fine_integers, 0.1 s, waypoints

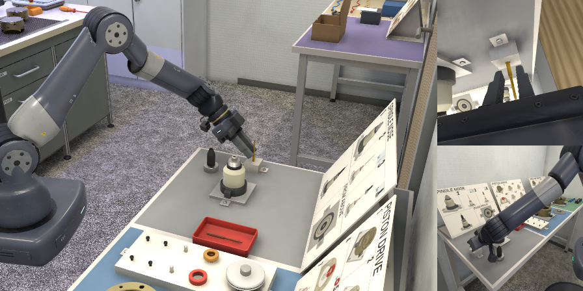R 598 328 905, 69 -17 -70, 24 97 0, 22. Camera 672 -915 1593, -12 87 -48, 99 14 1
59766,32774,90544,2821,23371,-1172,2218

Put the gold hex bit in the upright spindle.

60455,32461,89836,2814,23374,-1157,2218
